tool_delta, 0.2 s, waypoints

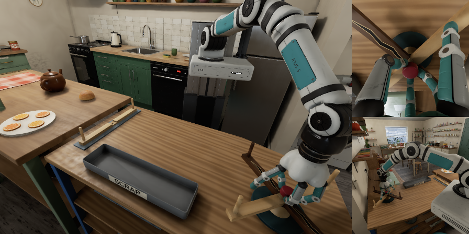R 346 421 292, 0 100 0, 11 0 -99, 28, tips 0 -22 145, 100 -33 140, 12 18 145, -14 18 146, -89 -29 145. Camera 510, 2 52 85, 100 -4 0

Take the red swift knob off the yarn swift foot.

R501499499500500449485t500525483i500500500m487481486r516479484l500500500
